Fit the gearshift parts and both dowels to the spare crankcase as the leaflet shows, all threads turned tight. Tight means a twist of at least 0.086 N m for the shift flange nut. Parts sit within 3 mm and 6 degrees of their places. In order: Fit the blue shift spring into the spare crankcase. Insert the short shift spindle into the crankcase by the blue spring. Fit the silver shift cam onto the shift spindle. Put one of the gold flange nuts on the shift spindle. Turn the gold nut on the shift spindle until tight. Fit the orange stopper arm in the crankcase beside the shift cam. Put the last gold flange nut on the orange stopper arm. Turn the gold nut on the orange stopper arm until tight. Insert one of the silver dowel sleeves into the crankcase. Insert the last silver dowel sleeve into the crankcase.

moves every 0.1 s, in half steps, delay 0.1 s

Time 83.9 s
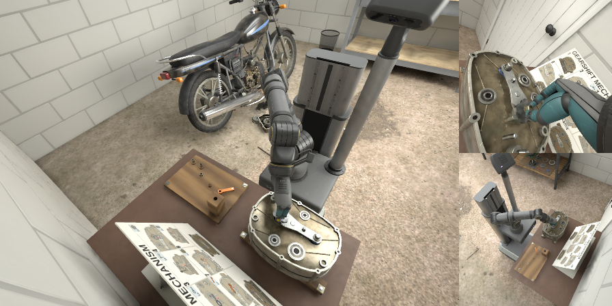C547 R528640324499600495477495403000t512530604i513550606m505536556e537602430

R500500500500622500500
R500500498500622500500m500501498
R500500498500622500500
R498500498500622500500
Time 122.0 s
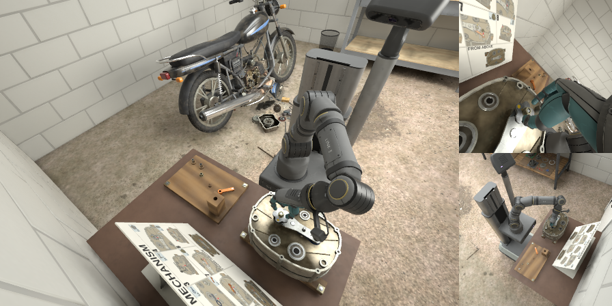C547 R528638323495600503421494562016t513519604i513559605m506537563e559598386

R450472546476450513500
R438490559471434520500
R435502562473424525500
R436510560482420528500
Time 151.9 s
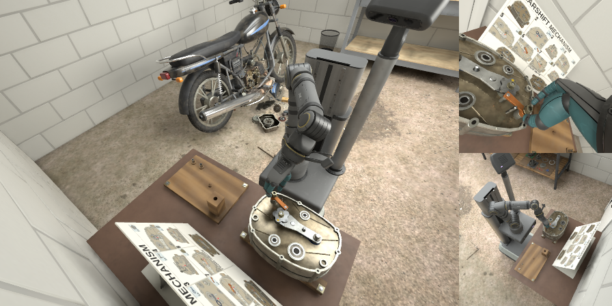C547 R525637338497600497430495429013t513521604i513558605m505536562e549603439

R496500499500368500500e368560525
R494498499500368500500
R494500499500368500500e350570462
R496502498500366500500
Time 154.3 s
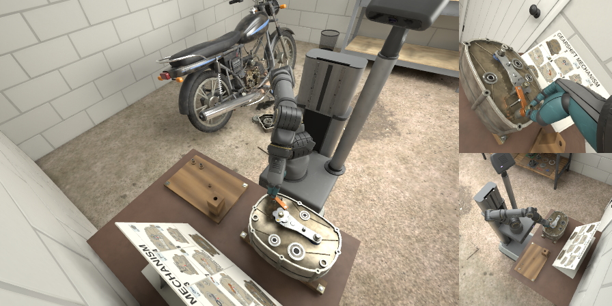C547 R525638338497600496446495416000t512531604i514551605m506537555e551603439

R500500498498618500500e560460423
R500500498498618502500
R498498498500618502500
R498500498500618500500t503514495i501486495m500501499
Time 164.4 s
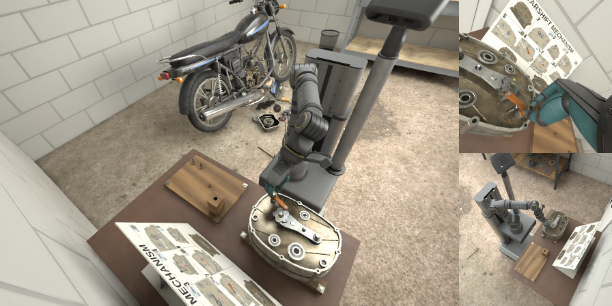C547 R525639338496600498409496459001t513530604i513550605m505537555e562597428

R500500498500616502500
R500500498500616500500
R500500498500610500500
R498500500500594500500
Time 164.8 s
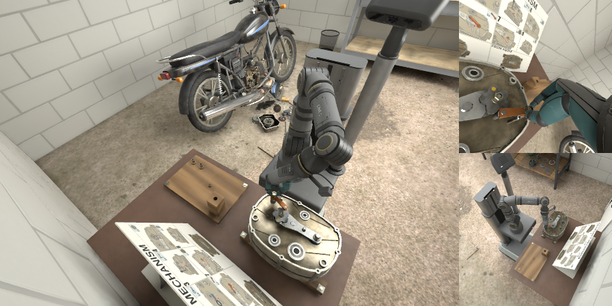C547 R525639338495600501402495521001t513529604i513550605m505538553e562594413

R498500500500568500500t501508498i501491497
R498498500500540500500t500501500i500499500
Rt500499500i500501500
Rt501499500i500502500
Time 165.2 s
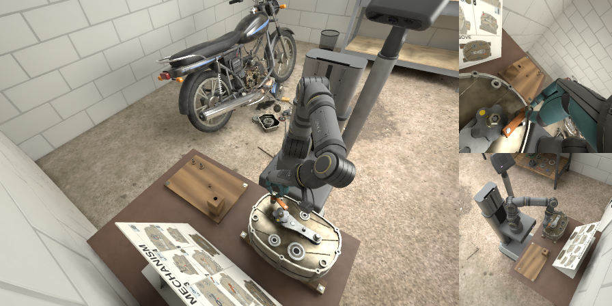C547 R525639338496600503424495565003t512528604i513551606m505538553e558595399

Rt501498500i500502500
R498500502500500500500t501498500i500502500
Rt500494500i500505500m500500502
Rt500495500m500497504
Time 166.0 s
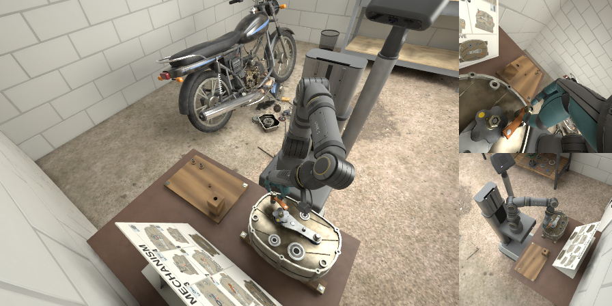C547 R525639338496600503422495562012t513522604i513557606m505536558e558595400

R500494500500416500500
R500496502500392500500m500500502e521502606
R500498502498378500500m500500502
R500498502498374500500m500500502
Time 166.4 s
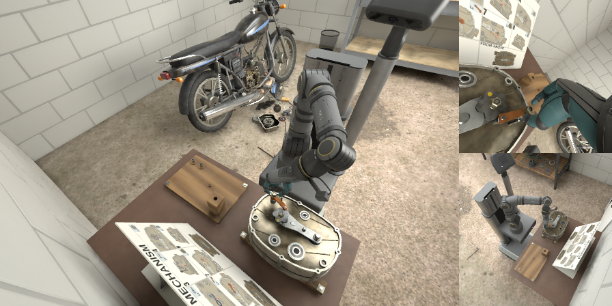C547 R525638338495600501400495506012t513522604i513557606m505536560e562595417

R498500502500374500500
R496500501500374500500m500501501e471536603
R496498501500372500500m500501501
R496498501500372500500
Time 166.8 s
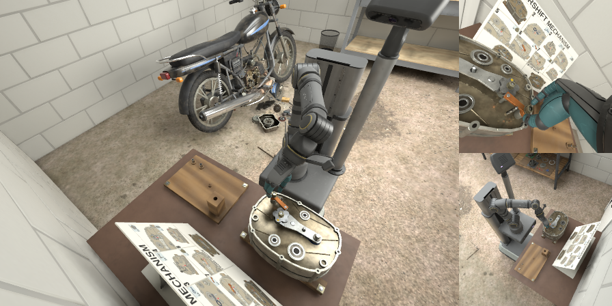C547 R525638338496600497419495441012t513522604i513557606m505536562e561599432

R496498499500372500500e395540549
R494500499500374500500
R494500497500372500500e357548500
R494502499500372500500
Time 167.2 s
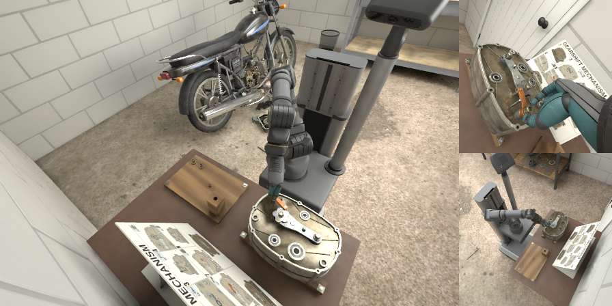C547 R525638338499600495485495401013t513522604i513557606m505537562e544606442

R496504498500372500500e358554447
R496504498500374500500t500501501i500497500
R499506496500388500500t500504501i500494500
R501504496500408500500i500494500
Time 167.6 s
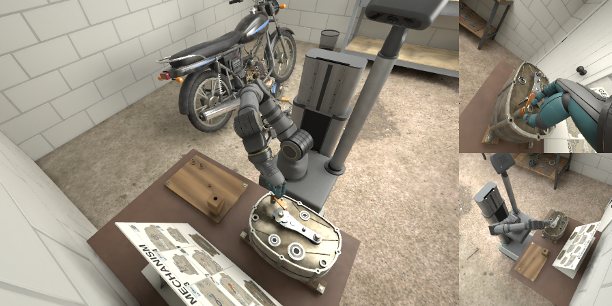C547 R524638338504600496566495425011t513522605i513555606m505537562e514617431

R501502496500442500500t500506500i500493500
R500500498500470500500t500507500i501493500
Rt500506499i500498499
Rt500503499i500497499
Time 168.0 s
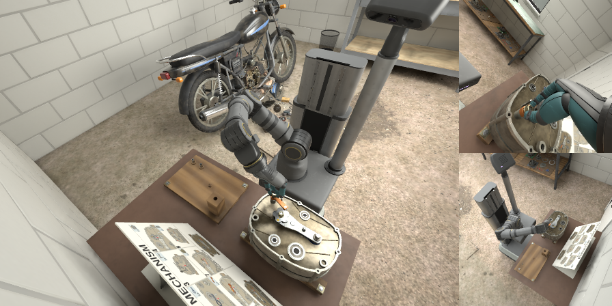C547 R525638338505600497584494446003t513528605i513551606m505537562e509620423

R500500500500518500500t500507498i501490497m500500499
R500500500500544500500t501512496i503483495m500500497e527490544
R500500502500576500500t502517493i504480492
R498500504500598502500m500500497
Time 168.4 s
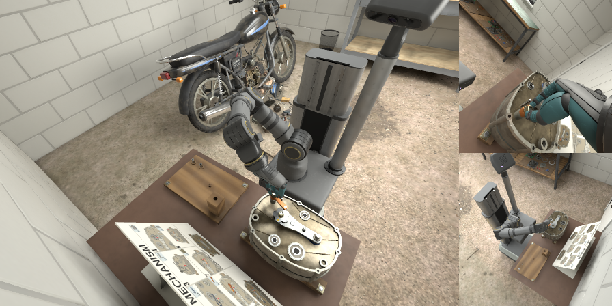C547 R525639338504600496570495428001t512529605i513549606m505537560e513618430

R499500504500610500500m500500497e605456580
R500500502500614500500t503516494
R500500502500614500500m500500497e628454543
R500500500500616500500
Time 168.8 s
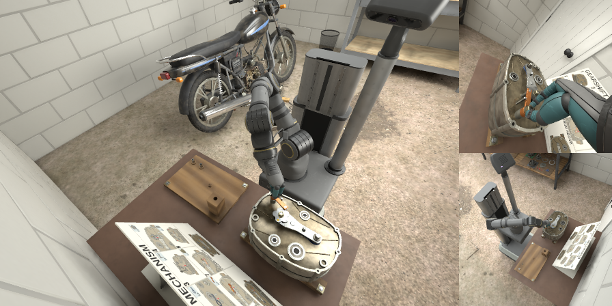C547 R525639338500600495508495400001t512530604i513550606m505537557e534609442

R500500500500616500500
R502500500500616500500m500500498e618464479
R502500500500614500500
R502500500500614500500
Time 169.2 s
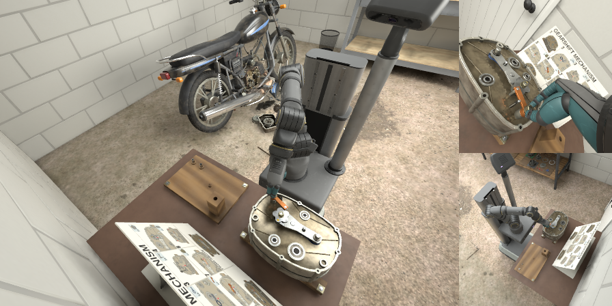C547 R525639338497600496441495420001t512530604i513550606m505537555e555603439

R500500498500614500500m500501498
R500500498500616500500
R500500498500616500500
R500500498500616500500
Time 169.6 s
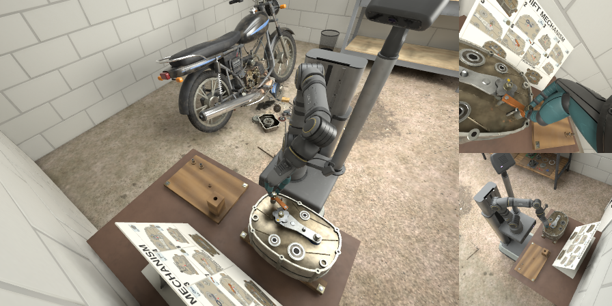C547 R525639338496600498405495469001t512530604i513549606m505538553e563598429

R501500496502614500500
R501500496502612500500
R498500498502598500500
R498500498500582500500t502513496i502485495
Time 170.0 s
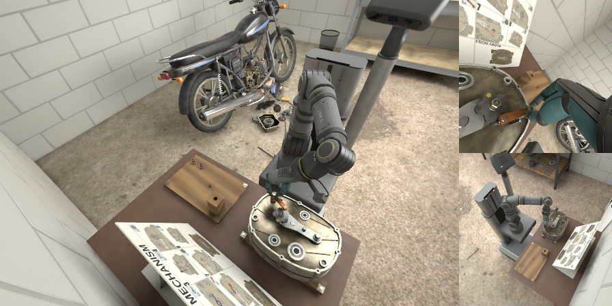C547 R525639338496600502411495545001t512530604i513549606m505538553e560594405

R498500500500552500500t501505499i501494499
R498500500500528500500t501500500i500501500
Rt500499500
Rt501498499i500502499
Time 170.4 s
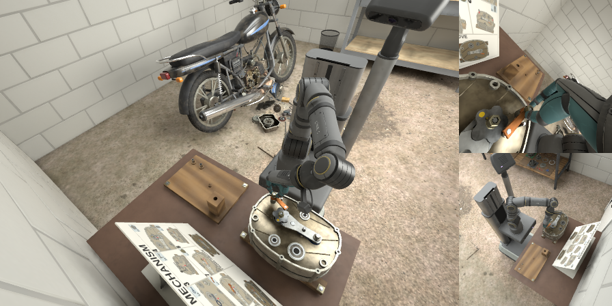C547 R525639338496600503424495565004t512528605i513551606m505538553e558595399

Rt501498500i500502500
Rt501495500i500506500m500500501
Rt500493500i499507499m500498503
Rt500495500i499505499m500497505
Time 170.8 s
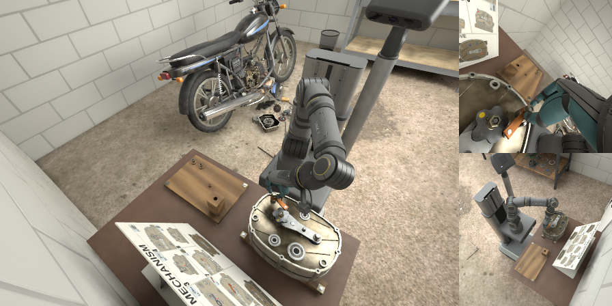C547 R525639338496600503424495565011t513523604i513556606m505538554e558595399

Rm500499504
Rm500500505
Rm500500502
Ri500499500m500500502
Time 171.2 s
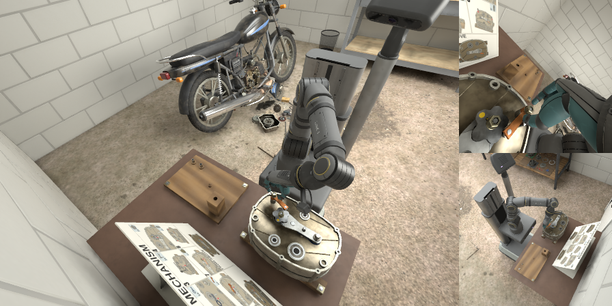C547 R525639338496600503424495565013t512521604i512559605m506536559e558595399

Rm500500502
hold
Rm500500502
hold
R498498502500488500500m500501501
R498494502500462500500
R500492502500432500500
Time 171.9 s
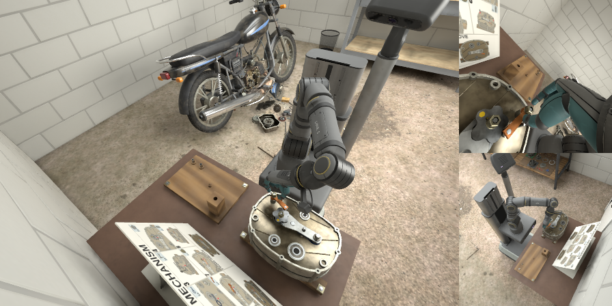C547 R525639338496600503419495559013t512521604i512558605m506536562e559595401

R500494502500402500500e526500594
R500498502500384500500
R500500502500376500500
R498500502500374500500
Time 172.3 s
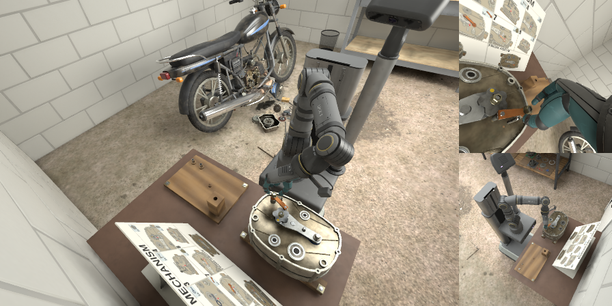C547 R525638338495600500400495496014t512521604i512558605m506537562e563596420

R498498502500372500500
R496498501498372500500e461534596
R496498499498372500500
R496500499500374500500
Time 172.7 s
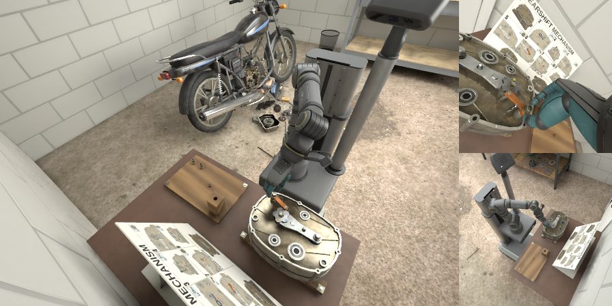C547 R525638339497600496433495426014t512521604i512558605m506537562e558601438

R496500499500374500500e384538535
R494500499500372500500
R494500499500372500500e354546487
R494502497500372500500
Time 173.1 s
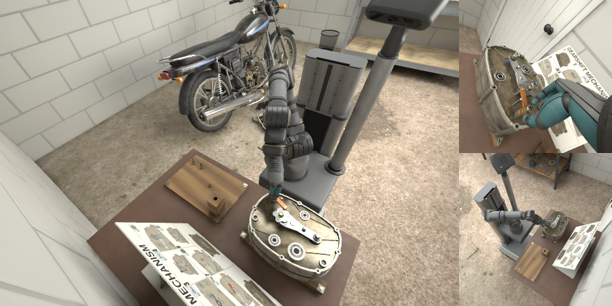C547 R525638339500600495495495400014t512521604i512558605m506537562e543607442

R496504498500372500500e365548436
R497506496500380500500t500505500i500495500
R499506496500398500500
R501504496500424500500i500495500
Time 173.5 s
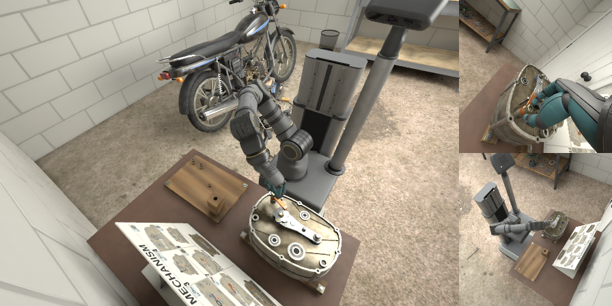C547 R524638338504600496566495425011t512523604i512556605m506537562e518615433

R502502498500456500500t500504500i500495500
R500500500500480500500t500504500i501495500
R500498500500494502500t500504500
R500498500500508502500t500504500i500500499
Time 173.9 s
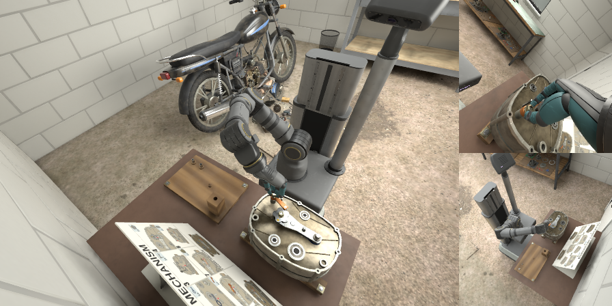C547 R525639338505600497584494446004t513528604i513552606m506537562e511618424

R500500500500532500500t500501500i500498499e518492531
R500500502500560500500t500505498i501492498
R498498502500588500500t501511496i502486496m500500497
R500498502500604500500t502516494i503482493e595462579
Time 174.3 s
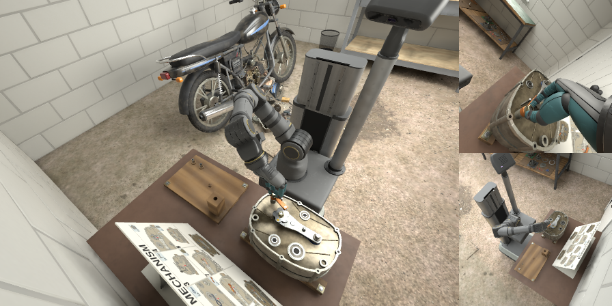C547 R525639338504600496569495428002t512529604i513551606m506537562e514617428

R500500502500612500500
R500500502500614500500m500500497
R500500502500616500500t503514495e631460529
R500500502500616500500m500500497
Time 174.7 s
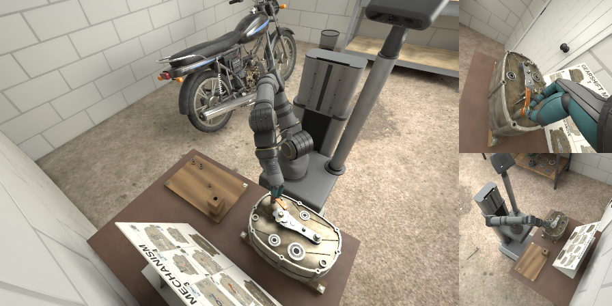C547 R525639338500600495508495400001t512530604i513550605m506537558e533609441

R500498500500614500500m500500497
R500500500500614500500
R500500500500614500500e587470453
R500500500500614500500m500500498
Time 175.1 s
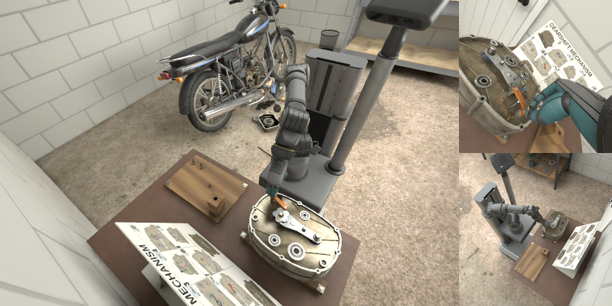C547 R525639338497600496434495425001t513530604i513550605m506537555e559601437

R500498498500614500500
R500498498500614502500
R500498498500614502500
R498500498500614502500
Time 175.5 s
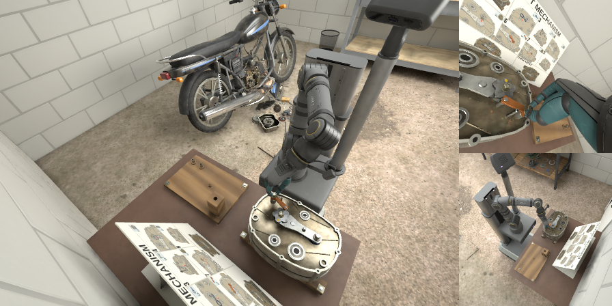C547 R525639338495600499403495478001t513530604i513550605m506537554e565597427

R498500498500614500500
R498498498500606500500
R498498500500592500500
R496498499500568500500t501508497i502491497
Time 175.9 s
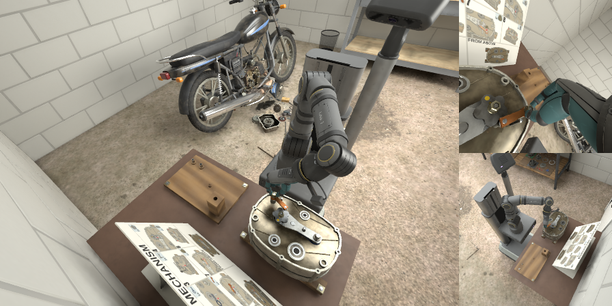C547 R525639338495600503411495545001t513530604i513550605m506537553e562594408

R498498500500540500500t500501500i500499500
Rt500499500i500501500
R498500502500504500500t501499500i500502500
Rt501499500i500502500
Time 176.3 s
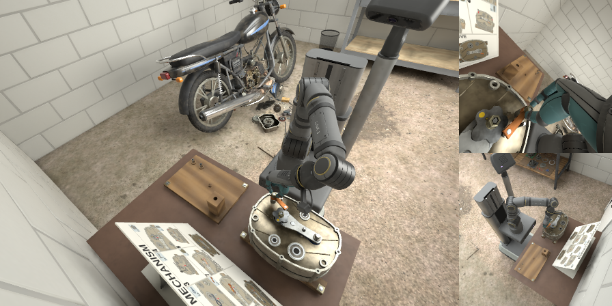C547 R525639338496600504424495565004t512528604i513551606m506537553e558595399

Rt501498500i500502500
Rt501494500i500505500m500500502
Rt501493500m500500504
Rt500496500i499504500m500500505
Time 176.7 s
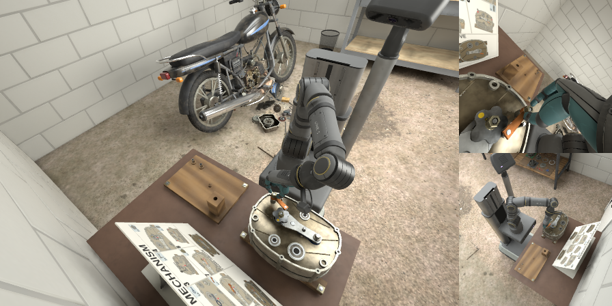C547 R525639338496600504424495565009t513524605i513555605m506537554e558595399

Rm499500505
R498498500500492500500m499500505
R498496500500466500500m500500502
R500494500500432500500m500500502
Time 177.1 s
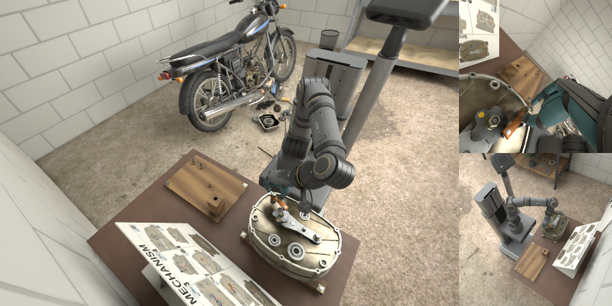C547 R525639338496600503420495560014t513521604i512558605m505537561e559594401

R502494500500396500500m500500502
R500496502500374500500e534510623
R500498502500362500500m500500501
R498500504500360498500
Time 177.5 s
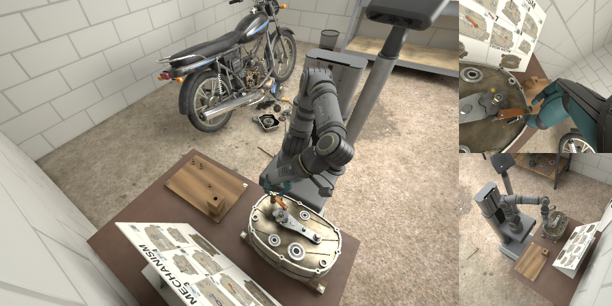C547 R525638338495600500400495493014t513521605i512558605m505536562e565596420

R498498502498358498500
R496498501498358500500e447538598
R496498499498358500500
R494500499500358500500
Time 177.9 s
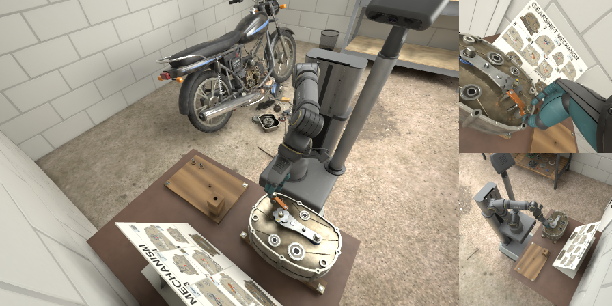C547 R525638338497600496443495418014t513521605i512558605m505536562e557602439

R494500499500360500500e360538520
R492500499498358500500
R494504499500358500500e342546461
R495506495500364500500t500504500i501495500
